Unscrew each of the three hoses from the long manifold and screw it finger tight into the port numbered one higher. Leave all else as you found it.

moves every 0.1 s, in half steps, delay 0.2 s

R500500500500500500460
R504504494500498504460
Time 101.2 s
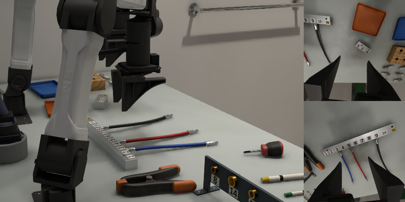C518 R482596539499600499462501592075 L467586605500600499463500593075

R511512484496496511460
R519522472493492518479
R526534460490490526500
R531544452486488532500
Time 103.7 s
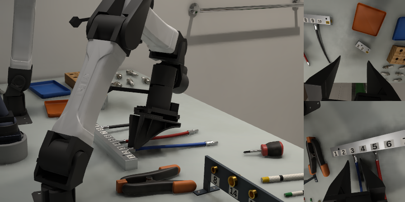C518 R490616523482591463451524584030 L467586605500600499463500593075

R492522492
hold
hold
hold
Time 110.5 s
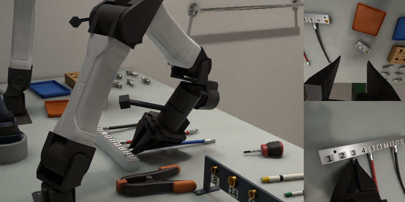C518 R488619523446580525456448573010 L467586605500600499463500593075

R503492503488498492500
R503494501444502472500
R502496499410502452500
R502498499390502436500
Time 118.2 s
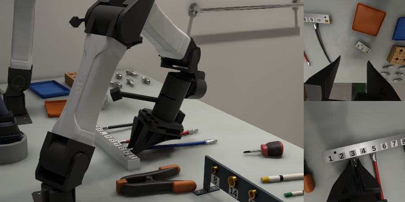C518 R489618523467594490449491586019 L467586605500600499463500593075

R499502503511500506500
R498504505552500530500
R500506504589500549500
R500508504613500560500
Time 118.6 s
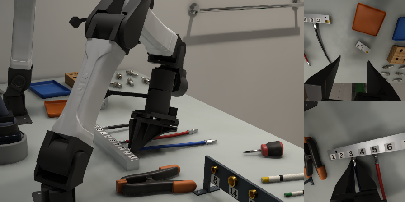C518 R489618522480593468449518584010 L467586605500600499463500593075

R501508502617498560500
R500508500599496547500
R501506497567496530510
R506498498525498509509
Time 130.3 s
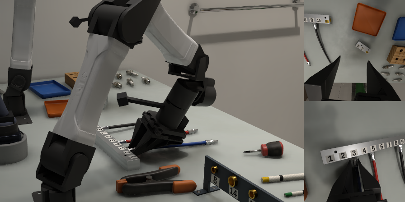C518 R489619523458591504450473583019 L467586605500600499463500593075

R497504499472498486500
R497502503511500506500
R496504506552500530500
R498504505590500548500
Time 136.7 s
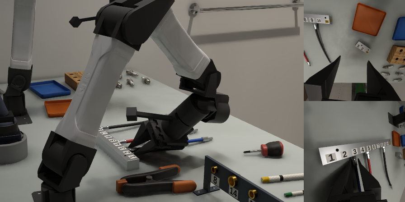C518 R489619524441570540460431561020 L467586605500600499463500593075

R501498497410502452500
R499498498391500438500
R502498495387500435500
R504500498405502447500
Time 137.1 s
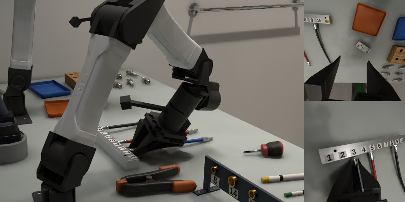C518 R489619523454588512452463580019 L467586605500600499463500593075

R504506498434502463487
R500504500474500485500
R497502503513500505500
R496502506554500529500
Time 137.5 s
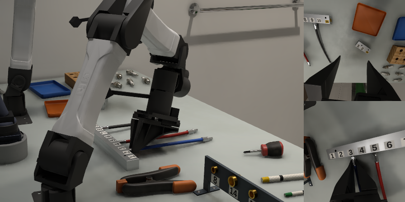C518 R490618523480592466450520584010 L467586605500600499463500593075

R496502506590500548500
R497504503613498560500
R496504502616496561500
R498504496598496549500
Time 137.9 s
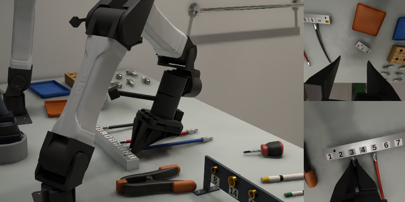C518 R489619523464593496450484585010 L467586605500600499463500593075

R499502494567496530510
R505494496524498511509
R504488498484500494500
R501492497443502474500
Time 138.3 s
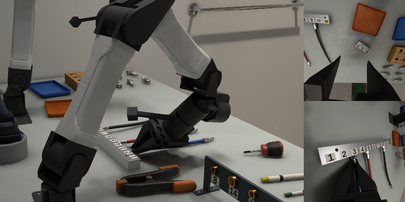C518 R490619524441570540459432561019 L467586605500600499463500593075

R498498496410502454500
R497498499393502439500
R501496502389502435500
R503500501406502444500
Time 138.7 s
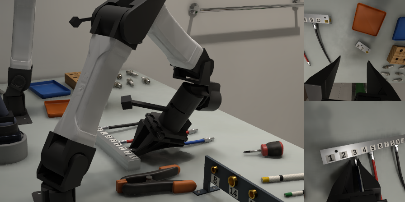C518 R489619523453588512452464580019 L467586605500600499463500593075

R502506499434500463487
R497504499473500488500
R497502503512500508500
R497500503554498529500
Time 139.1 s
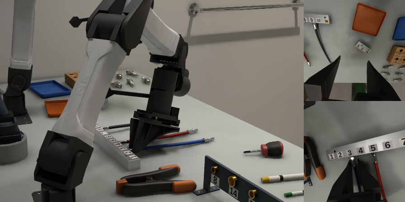C518 R490618523481592467450520584019 L467586605500600499463500593075

R497502503590500548500
R499502503612500558500
R500504500615498559500
R501504497596498546500
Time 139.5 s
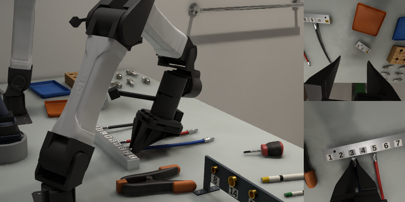C518 R489619523463593497449482584010 L467586605500600499463500593075

R500504496567498530510
R505496496524498509509
R506490499484500494500
R503492497442504473500
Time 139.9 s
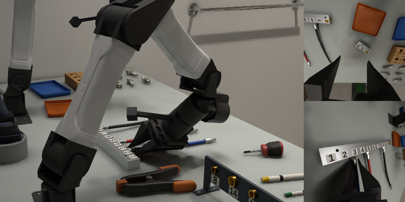C518 R489619524441570540460431560020 L467586605500600499463500593075

R501496497410504452500
R499498498391502438500
R502496499389500435500
R504500500407500446500
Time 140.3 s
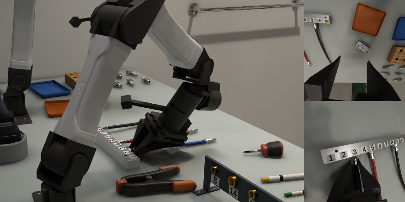C518 R489619523454588512452464580019 L467586605500600499463500593075

R503506501434500463487
R498506501475500487500
R497502503512500508500
R495504504555500531500
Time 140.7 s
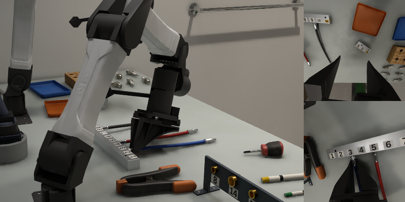C518 R490618523481592466450520584010 L467586605500600499463500593075

R495504504590502548500
R495506504610500559500
R496506502614498562500
R497506499596496550500
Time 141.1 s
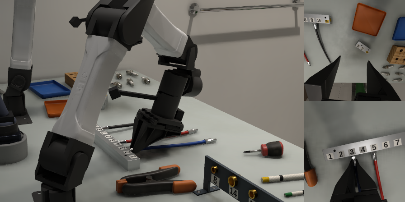C518 R490618523464593497449483584010 L467586605500600499463500593075

R498506496568498532510
R503496497524498511509
R502490499484500494500
R499492498442502473500
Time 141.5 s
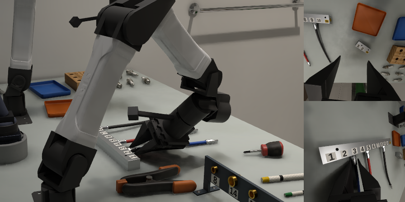C518 R490619524441570540460432561020 L467586605500600499463500593075

R499498498410502452500
R500496500393502437500
R503494501391502434500
R504500498407502446500
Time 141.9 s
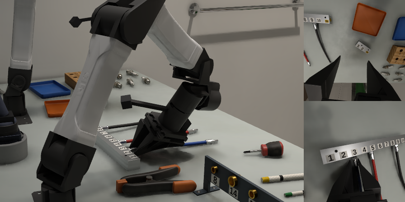C518 R489619523454588511452464580019 L467586605500600499463500593075

R501508497431500462487
R497508497458500479500
hold
hold
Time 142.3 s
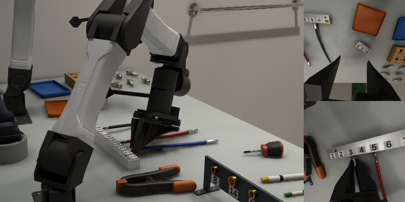C518 R490618523481592465450521584010 L467586605500600499463500593075

R499506503
hold
hold
R499504503511502506500
R500504504529502516500
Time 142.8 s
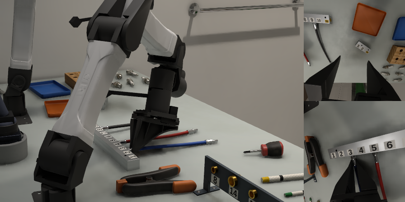C518 R490618523484591462450526583010 L467586605500600499463500593075

R495504504563502534500
R495504504593502549500
R493506503613500560500
R494506501616498561500
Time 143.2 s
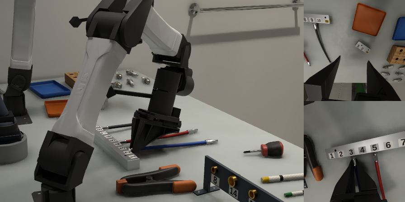C518 R490618523472594481448502586010 L467586605500600499463500593075

R493506499596496550500
R494506496567496534510
R501498497523498512509
R504492500484500494500
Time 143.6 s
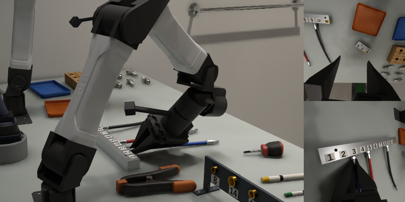C518 R489619524443574536458436565012 L467586605500600499463500593075

R502494499442504473500
R501498497410502454500
R500498500393502439500
R502498499389502435500
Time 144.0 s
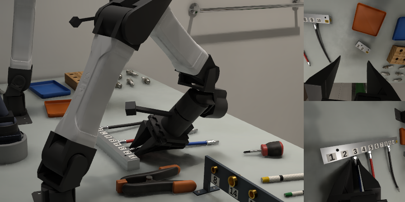C518 R489619523446580525456448573019 L467586605500600499463500593075

R503504501405502445500
R502508499431500462487
R499504498472500486500
R497500503514500507500
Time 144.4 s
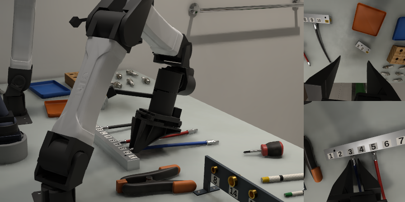C518 R490619523477593473450513586017 L467586605500600499463500593075

R495502504555500531500
R495502504591500550500
R493502503611500561500
R494504501616498561500
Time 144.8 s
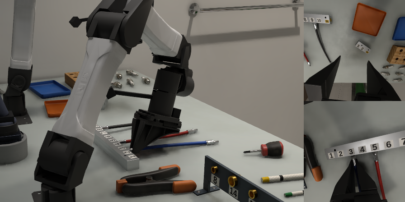C518 R490619523472594481448502586010 L467586605500600499463500593075

R495504498598496549500
R494504496568496532510
R500496496524498511509
R504490498484500494500
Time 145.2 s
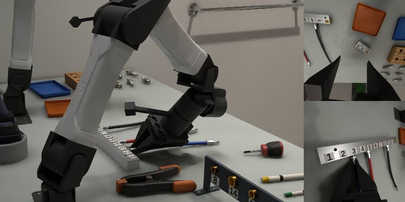C518 R489619524443574536459436565012 L467586605500600499463500593075

R501494497442502473500
R498496496410502452500
R500496500391502440500
R504496498389502435500
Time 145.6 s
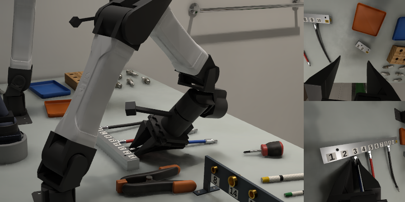C518 R489619524446581525456448573019 L467586605500600499463500593075

R506500499407502446500
R503506497434500463487
R498504496473500488500
R496502502512500508500
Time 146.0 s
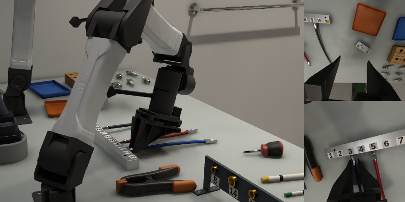C518 R490618523478594473450513586019 L467586605500600499463500593075

R495502504554500529500
R494502502589500549500
R494502502611500561500
R496504500614498562500
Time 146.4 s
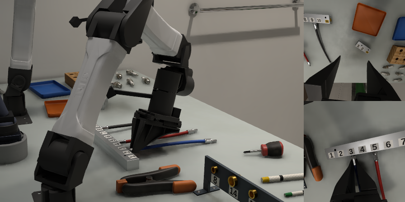C518 R490618523472594482448501586010 L467586605500600499463500593075

R494504496598496549500
R495504493568496532510
R502496495524498511509
R501490497484500494500
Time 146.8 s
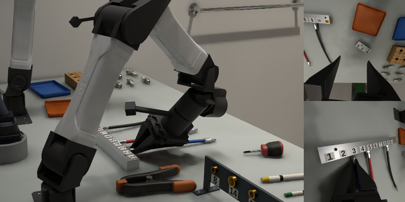C518 R489619524443574536459436565010 L467586605500600499463500593075

R498494496441502473500
R498498496408502453500
R500496500391502438500
R502496499390502436500
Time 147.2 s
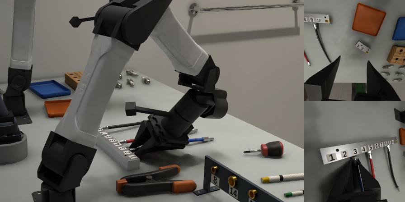C518 R489619523446580525456448573019 L467586605500600499463500593075

R504502500408502448500
R502506499434500463487
R497504499474498485500
R497502503514500507500
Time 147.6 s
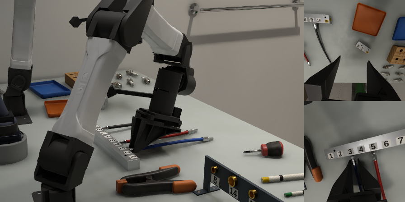C518 R490618523477593472450513586017 L467586605500600499463500593075

R493502505555500531500
R495502504589502549500
R494504502611500561500
R494504501616498563500
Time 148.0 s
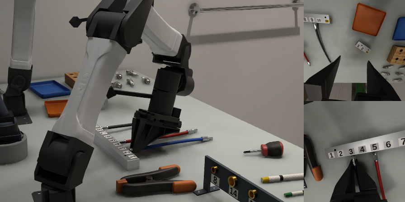C518 R490618523473594482448502586010 L467586605500600499463500593075

R495504498598496549500
R495504493568496532510
R501494493524498511509
R505488496485500496500
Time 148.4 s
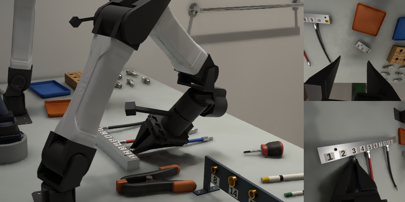C518 R489619524443574536458436565010 L467586605500600499463500593075

R500492496441504475500
R499498498408504453500
R498500501391502438500
R502498499386500433500
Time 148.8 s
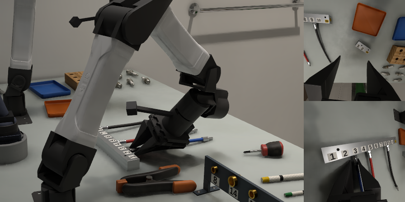C518 R489618523446580526457447573019 L467586605500600499463500593075

R504500500407500446500
R502506499431500460487
R497506499460500478500
R498504501
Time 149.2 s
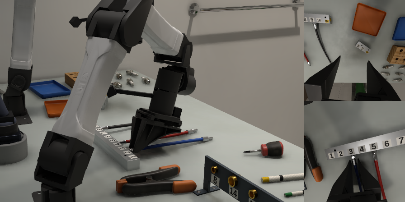C518 R490618523477593472450513585019 L467586605500600499463500593075

hold
hold
hold
R500502504511502506500
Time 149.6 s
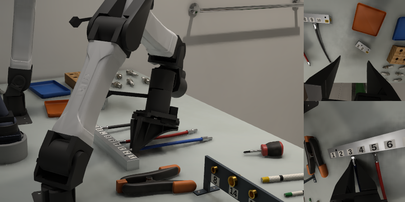C518 R490618523483591462450526583010 L467586605500600499463500593075

R500502504529502516500
R498502505563502534500
R498502505593502549500
R498502505613500560500
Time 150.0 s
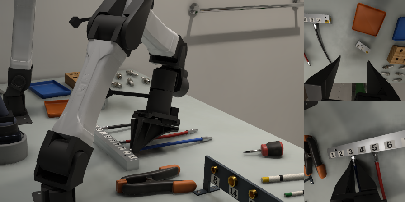C518 R490618523479593469449516584010 L467586605500600499463500593075

R497502503616498561500
R498504501597498548500
R497502499568498532510
R504494498526498510509
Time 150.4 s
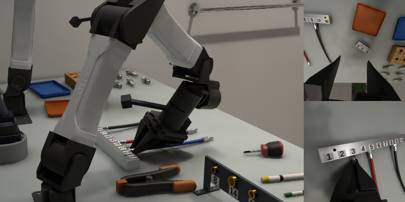C518 R489619524446580526456447573010 L467586605500600499463500593075

R504488500486500493500
R501492497444502472500
R499496498410502452500
R498496501391502438500
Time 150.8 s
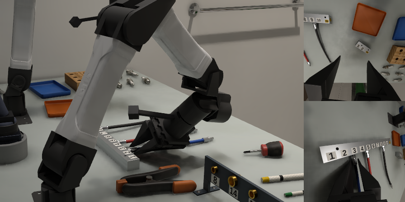C518 R490618524442573535459436566019 L467586605500600499463500593075

R503494501389502435500
R502502499410502447500
R499508498434500463487
R496506500473500488500
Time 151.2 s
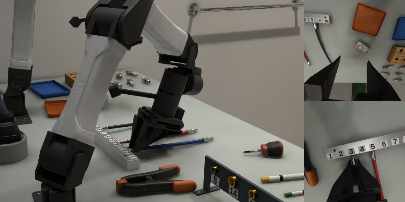C518 R490617523472594483449500586019 L467586605500600499463500593075

R497500503511500506500
R495502509554500529500
R494502507590500548500
R494502507616500561500
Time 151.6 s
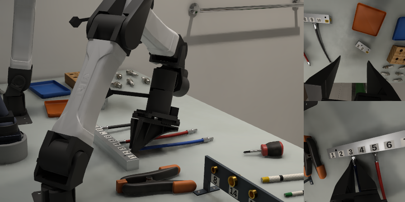C518 R490618523479593470449516584010 L467586605500600499463500593075

R494502507618498562500
R495504504600496551500
R498502501569496534510
R503494501527498512509
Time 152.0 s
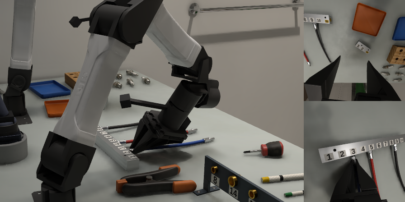C518 R489619524447581526456448573010 L467586605500600499463500593075

R505488502487500495500
R502492499445504474500
R501498497412504453500
R500498500393502439500
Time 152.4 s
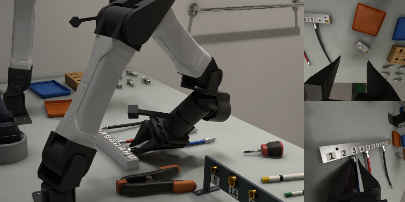C518 R489618524442574535459437566019 L467586605500600499463500593075

R503496501392500436500
R505500502407500446500
R501508497434500463487
R497506497472500486500
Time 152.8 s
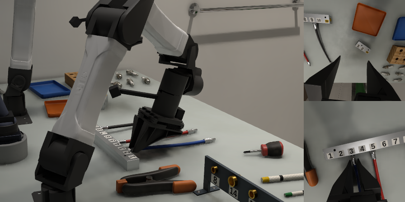C518 R490618524472594483449500586019 L467586605500600499463500593075

R496504502511500506500
R495504504553500532500
R493504505589500549500
R493506505611500561500
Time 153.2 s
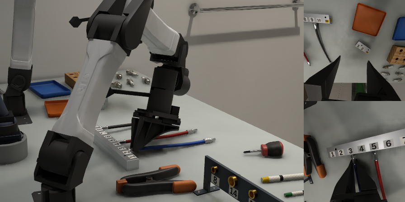C518 R490618523479593470449515585010 L467586605500600499463500593075

R494504502616498561500
R494506501598496551500
R495504498569496534510
R500496500526496510509
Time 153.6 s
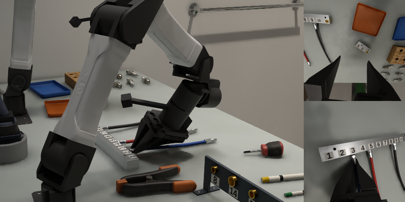C518 R490618524447581526456448573010 L467586605500600499463500593075

R503488501486498493500
R499492498443502474500
R498496496410502454500
R499498498393502439500
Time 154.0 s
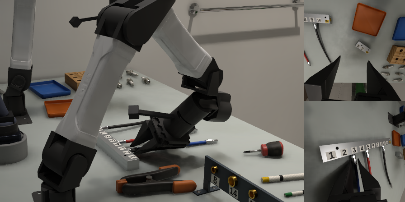C518 R490618524442574535459437566019 L467586605500600499463500593075

R502496499391502434500
R503500501409502446500
R501506497434500463487
R497504499473500488500
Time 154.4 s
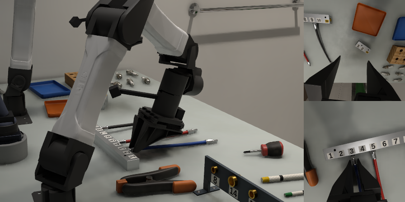C518 R490618523472594483449500586019 L467586605500600499463500593075

R497502503512500508500
R495504504552500530500
R495504504589500549500
R493506505613500560500
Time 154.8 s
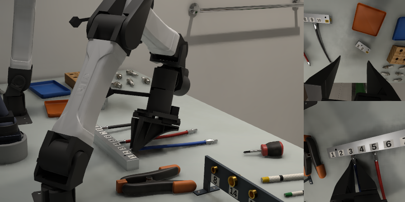C518 R490618523478593470449515584010 L467586605500600499463500593075

R493506505616498561500
R494508501598498549500
R497506497569496534510
R502498499527498512509
